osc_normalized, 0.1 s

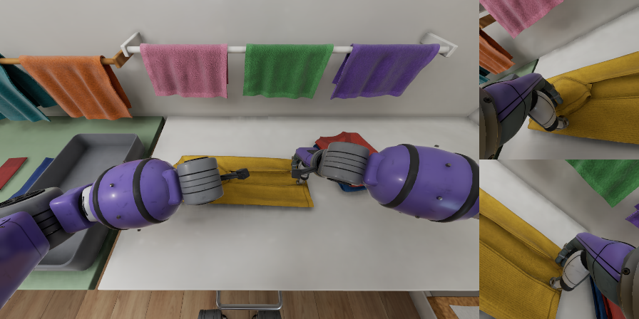R 469 -181 832, 0 0 -100, 100 0 0, 32, tips 15 23 124, 21 71 125, 4 70 125, -13 71 121. L 425 98 840, 0 0 -100, -90 -43 0, 33, tips 15 -23 125, 21 -71 126, 4 -71 125, -12 -71 122. Base. Head 0 52. Camera 168 0 1288, 62 0 -78, 0 -100 0

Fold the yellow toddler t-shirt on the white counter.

[-0.032, -0.007, 0.046, 0.001, -0.001, 0.045, 0.32, 0.000, 0.000, 0.000, 0.000, 0.000, 0.000, 0.000, 0.000, 0.000, 0.000, 0.000, 0.000, -0.036, -0.028, 0.047, -0.001, -0.003, -0.044, 0.32, 0.000, 0.000, 0.000, 0.000, 0.000, 0.000, 0.000, 0.000, 0.000, 0.000, 0.000, 0.000, 0.000, 0.000, 0.000, 0.000, 0.000]
